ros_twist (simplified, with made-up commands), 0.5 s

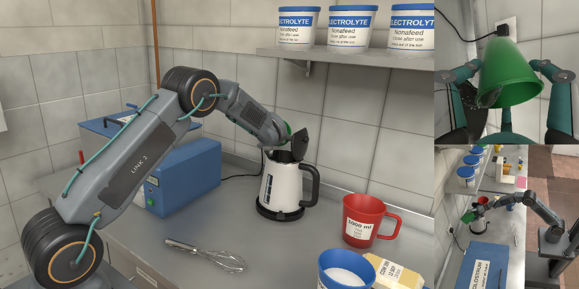R 849 5 266, 85 38 -38, 53 -51 68, 87, tips 0 -55 146, 44 25 146, -43 24 146. Camera -118 -526 659, 71 60 -37, 64 -77 0

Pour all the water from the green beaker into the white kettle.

twist: {linear: {x: -0.004, y: -0.011, z: 0.002}, angular: {x: 0.19, y: -0.18, z: -0.13}}
gripper: {position: 0.073}
thumb: {thumb_x: 0.000, thumb_y: 0.000, thumb_z: 0.000}
index: {index_x: 0.000, index_y: 0.000, index_z: 0.000}
middle: {middle_x: 0.000, middle_y: 0.000, middle_z: 0.000}
